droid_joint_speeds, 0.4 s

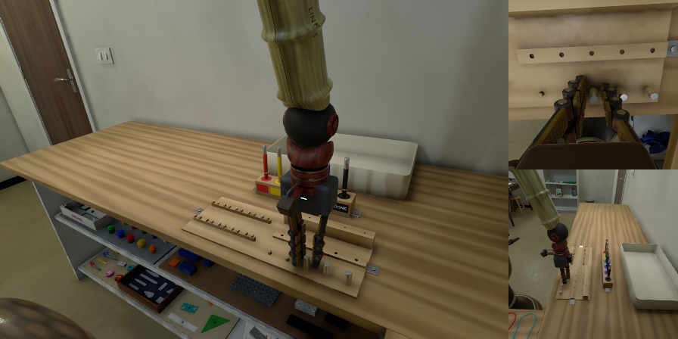R joints 17 30 38 91 0 20 -7, 535 -153 26, 1 0 -100, -19 -98 0, 22. Torso joints 293. Base. Camera 100 -235 436, 83 35 -44, 36 -93 -7

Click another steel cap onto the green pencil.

[0.00, 0.00, 0.00, 0.00, 0.00, 0.00, 0.00, 1.00, 0.000, 0.000, 0.000, 0.000]
